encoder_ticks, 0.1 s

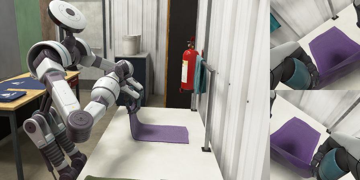R joints 69 42 -57 140 37 -106 73, 510 -80 989, -9 0 -100, 100 2 -9, 0, tips 23 51 151, 29 73 154, 6 70 153. L joints 75 50 -64 142 42 -101 78, 505 116 988, -10 0 -99, -99 -2 10, 0, tips 21 -54 151, 27 -71 154, 6 -66 152. Torso joints 490. Base. Camera 739 -1475 1502, -14 96 -26, 99 15 0
2835,2527,1396,3642,2475,837,2874,0,23,51,151,29,73,154,6,70,153,2907,2616,1321,3659,2522,899,2931,0,21,-54,151,27,-71,154,6,-66,152,490,0,0,2048

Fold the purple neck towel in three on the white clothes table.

2811,2530,1387,3647,2472,839,2880,0,25,77,140,29,51,145,7,62,149,2884,2620,1313,3664,2520,902,2938,0,25,-80,139,29,-50,145,6,-60,149,490,0,0,2048
